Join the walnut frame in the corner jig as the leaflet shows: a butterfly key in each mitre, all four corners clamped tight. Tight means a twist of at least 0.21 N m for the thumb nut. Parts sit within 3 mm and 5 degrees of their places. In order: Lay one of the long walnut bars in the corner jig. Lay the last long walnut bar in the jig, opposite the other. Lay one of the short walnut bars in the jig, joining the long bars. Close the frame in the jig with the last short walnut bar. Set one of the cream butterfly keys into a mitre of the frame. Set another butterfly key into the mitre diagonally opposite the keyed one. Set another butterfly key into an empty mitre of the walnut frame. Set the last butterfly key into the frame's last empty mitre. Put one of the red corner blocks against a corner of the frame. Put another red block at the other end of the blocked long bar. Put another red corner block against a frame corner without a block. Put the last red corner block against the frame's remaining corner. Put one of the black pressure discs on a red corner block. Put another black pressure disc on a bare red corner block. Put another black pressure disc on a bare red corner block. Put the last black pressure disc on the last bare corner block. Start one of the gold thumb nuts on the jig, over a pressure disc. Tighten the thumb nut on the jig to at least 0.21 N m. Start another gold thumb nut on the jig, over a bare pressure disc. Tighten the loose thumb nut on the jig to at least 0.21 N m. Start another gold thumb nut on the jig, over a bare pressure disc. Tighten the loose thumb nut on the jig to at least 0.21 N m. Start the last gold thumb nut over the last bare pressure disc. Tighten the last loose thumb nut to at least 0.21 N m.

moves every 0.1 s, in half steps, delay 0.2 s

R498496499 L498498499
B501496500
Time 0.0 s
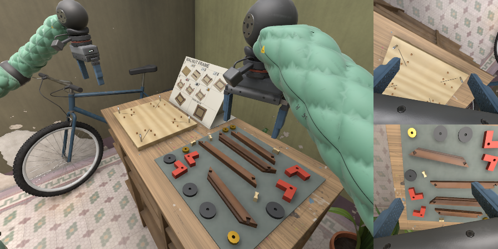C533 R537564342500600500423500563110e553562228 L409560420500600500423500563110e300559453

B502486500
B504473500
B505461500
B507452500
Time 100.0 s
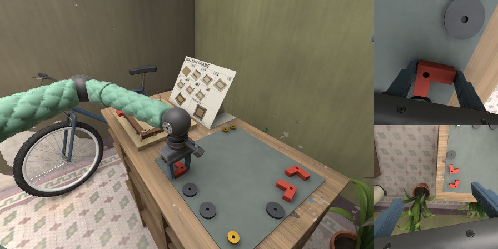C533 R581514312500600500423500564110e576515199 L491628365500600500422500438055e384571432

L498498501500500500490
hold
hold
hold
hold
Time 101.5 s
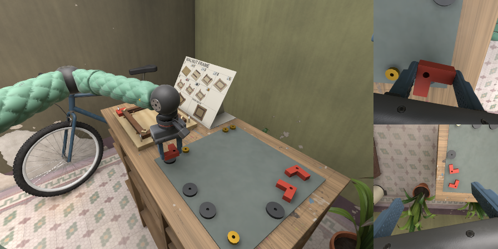C533 R581514312500600500423500564110e576515199 L481612376500600500405500467055e369561435

L432492562500578500500e415494501
Re503498510 L431494565501578502500
L429496565501578502500
L431496565500578500500
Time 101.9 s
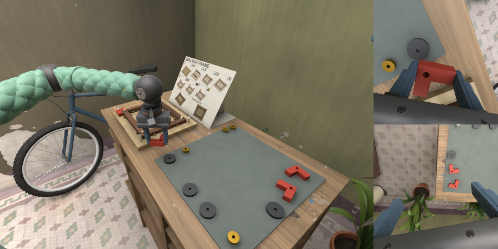C533 R581514312500600500423500564110e576515199 L466610389500600500403500524055e349559435

L429502565500578500500
L430500563500572500500
L437504557500560500500
L450506545500538500500
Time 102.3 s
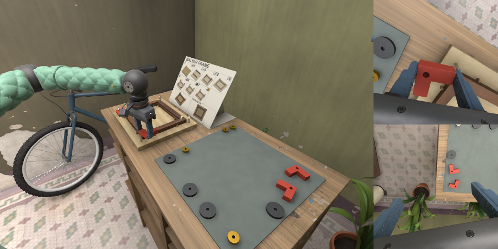C533 R581514312500600500423500564110e576514199 L452610403500600500430501571055e329559433

L463508533
L481504515502504501500
hold
hold
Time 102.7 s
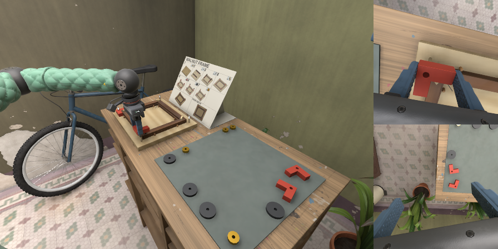C533 R581514312500600500423500564110e576514199 L444612411500600500443500582055e320560430

hold
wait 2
L498498501
L498502501
L500506500
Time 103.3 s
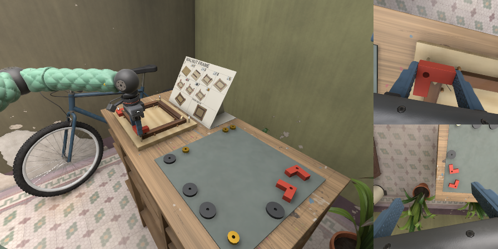C533 R581514312500600500423500564110e577514199 L445612411500600500443500582055e320560430

L500508500
L498508499
L498508499
L498508499
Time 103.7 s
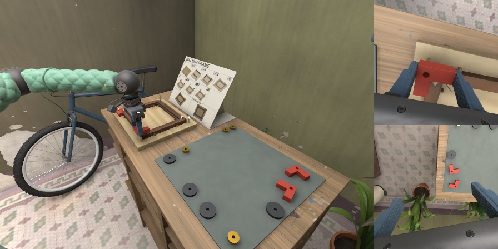C533 R581514312500600500423500564110e576514199 L445614411500600500443500582055e320561430

L498510499
L498510499
L498510499
L498508499
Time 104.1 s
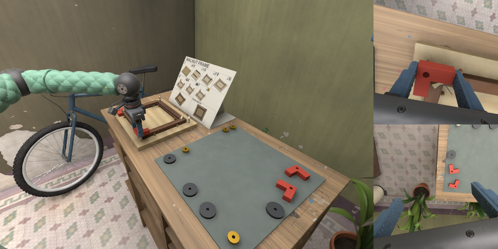C533 R581514312500600500423500564110e576514199 L445616411500600500443500582055e320562430

L498508499
L498512499
L498516499
L498520499
